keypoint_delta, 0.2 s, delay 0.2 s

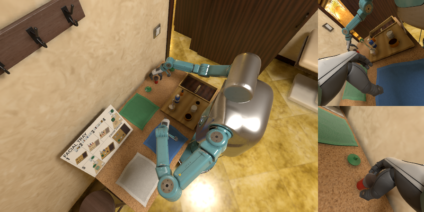R -9 1165 881, 0 100 0, -100 0 6, 61, tips 15 9 125, 21 84 125, 4 86 125. L 58 1060 378, 0 100 0, -15 0 -99, 70, tips 15 -4 125, 21 -89 126, 4 -90 125. Base. Camera 1223, 1 89 46, 100 -1 0

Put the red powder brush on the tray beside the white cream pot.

R500519500504501500496500502t500499500i500502500m500499500 L500500500500500500499501500t500500500i500500500m500500500
